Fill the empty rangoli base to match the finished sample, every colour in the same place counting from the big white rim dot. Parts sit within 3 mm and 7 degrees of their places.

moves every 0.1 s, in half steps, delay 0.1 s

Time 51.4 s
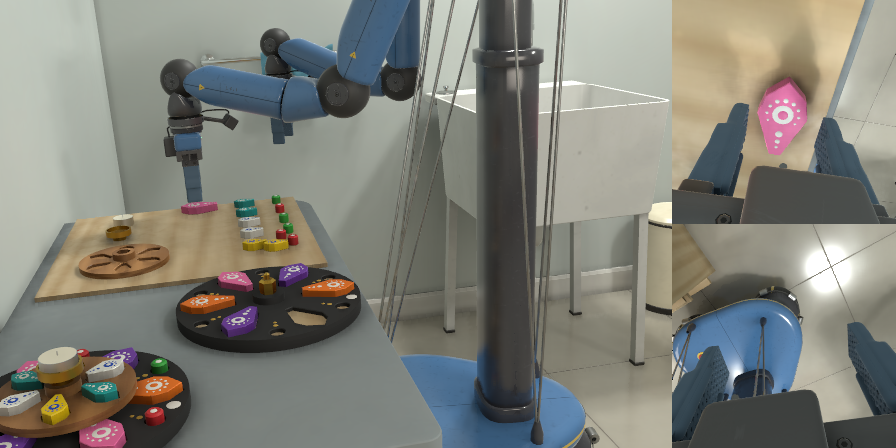C517 R461581709500600500514500599094e534546685 L423589607501600500482500598053e499538587

hold
L500508500
L502520499
L502526499
L500522500
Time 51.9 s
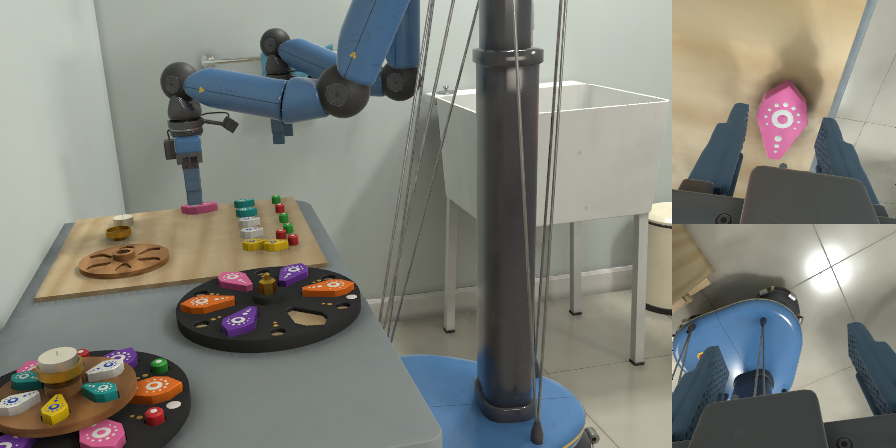C517 R461581709500600500514500599094e534546685 L423592607501600500482500598053e500538587

L500512500
L500504500
hold
hold
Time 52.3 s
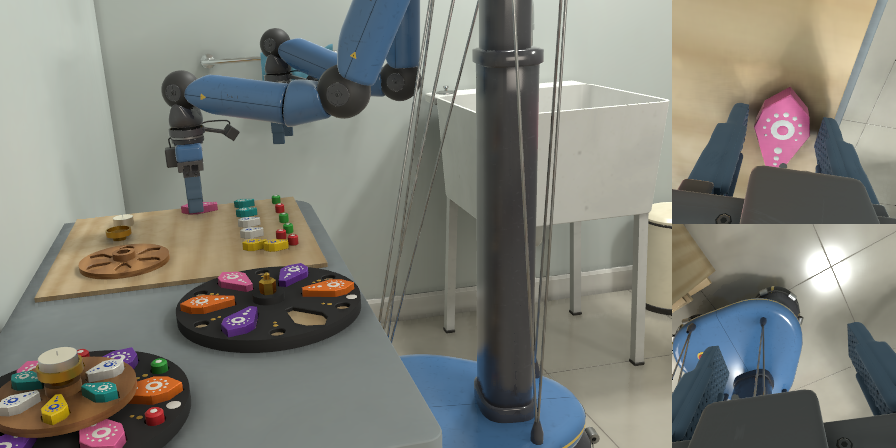C517 R461581709500600500514500599094e534546685 L423594607500600500482500598053e500538587

hold
hold
L500500500500500500479
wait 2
L500498500
hold
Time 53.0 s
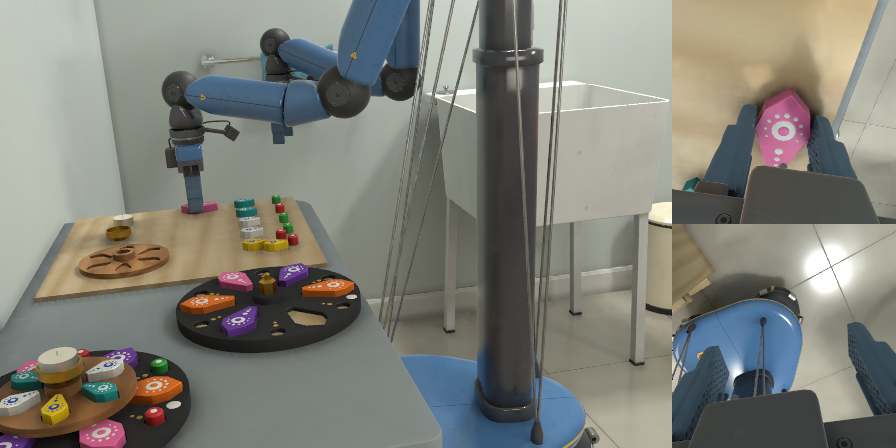C517 R461581709500600500514500599094e534546685 L423594607500600500482500598041e500538587

hold
L500496500
L500480500
L501462497
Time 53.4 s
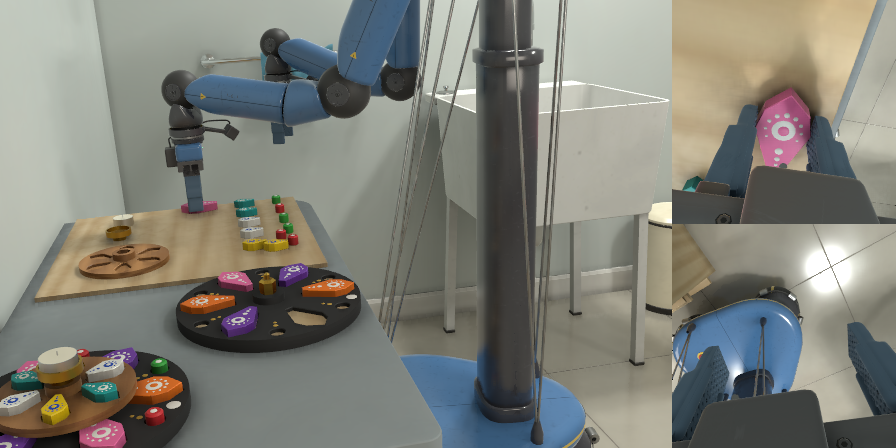C517 R461581709500600500514500599094e534546685 L423592607500600500482500598040e500538587

L506450486500494500500
L514450469500486500500
L525462446500478500500
L534474424500468500500
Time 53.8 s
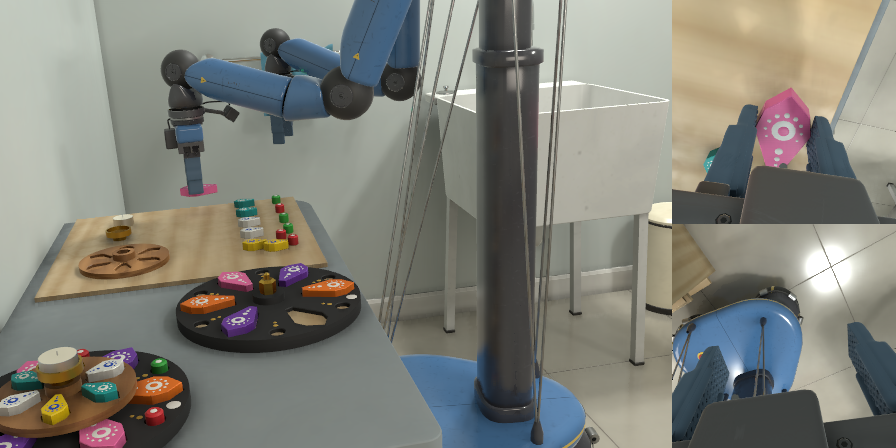C517 R461581709500600500514500599094e534546685 L425582600500600500473500596040e503539584

L541488405499460498500
L546498393499454498500
L549500390500452500500
L549500390499452498500
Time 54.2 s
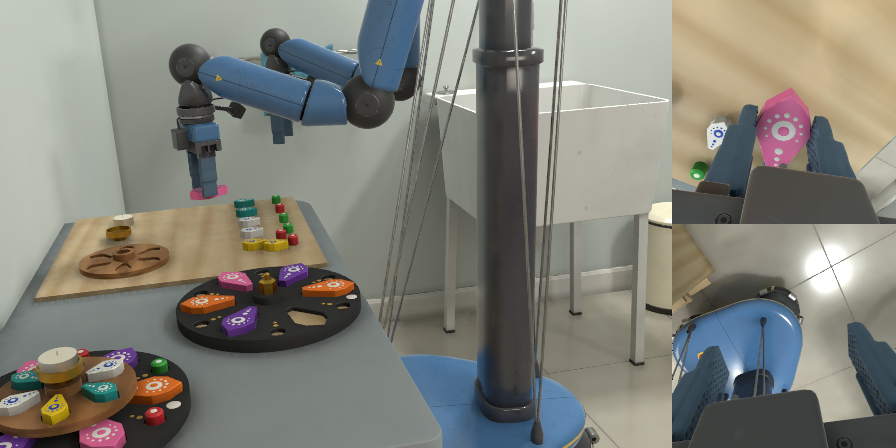C517 R461581709500600500514500599094e534546685 L435581578500600501442499582040e513543578

L547500391497454499500
L549502390497454499500
L549502390497452499500
L548500388499452498500
